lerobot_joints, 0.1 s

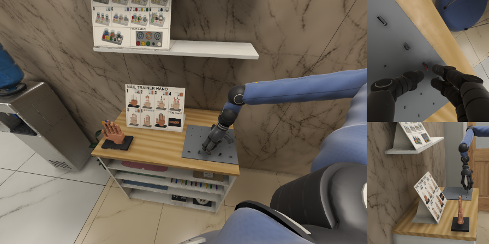R joints 100 78 -119 130 -62 -6 36, 508 -398 60, 6 21 -98, -21 96 20, 13, tips 0 -18 177, 15 17 178, -15 17 178. Torso joints 745. Head -26 43. Camera 128 -45 746, 65 -31 -69, -43 -90 0
{"j1.pos": 99.6, "j2.pos": 78.1, "j3.pos": -119.1, "j4.pos": 130.2, "j5.pos": -61.9, "j6.pos": -5.9, "j7.pos": 36.4, "grip.pos": 8, "thumb_x.pos": 0.0, "thumb_y.pos": -18.4, "thumb_z.pos": 176.8, "index_x.pos": 15.2, "index_y.pos": 16.9, "index_z.pos": 178.4, "middle_x.pos": -15.2, "middle_y.pos": 16.9, "middle_z.pos": 178.2, "t1.pos": 745.4, "pan.pos": -25.8, "tilt.pos": 43.3}

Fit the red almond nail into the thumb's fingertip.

{"j1.pos": 98.3, "j2.pos": 77.6, "j3.pos": -119.4, "j4.pos": 129.8, "j5.pos": -61.0, "j6.pos": -7.1, "j7.pos": 35.6, "grip.pos": 8, "thumb_x.pos": 0.0, "thumb_y.pos": -18.7, "thumb_z.pos": 176.9, "index_x.pos": 15.2, "index_y.pos": 17.0, "index_z.pos": 178.4, "middle_x.pos": -15.2, "middle_y.pos": 16.6, "middle_z.pos": 178.1, "t1.pos": 745.4, "pan.pos": -25.6, "tilt.pos": 43.3}
